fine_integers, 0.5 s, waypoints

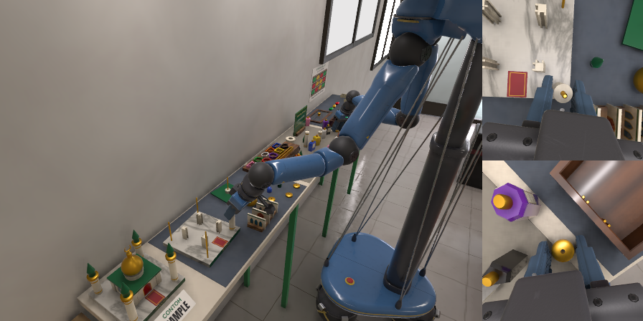R 414 -357 17, 29 -10 -95, -54 -84 -8, 35. L 440 680 90, 50 -2 -87, -4 -100 0, 27. Base. Camera -31 1318 754, 48 -72 -50, -83 -56 -1
41360,-35744,1700,29615,-8969,4836,3494,44038,67984,9042,30219,-644,8117,2685,0,0,0

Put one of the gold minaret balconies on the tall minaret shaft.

41386,-35728,2461,29712,-8715,4831,0,44084,68016,10146,30233,-648,8085,3372,-4,-3,-4
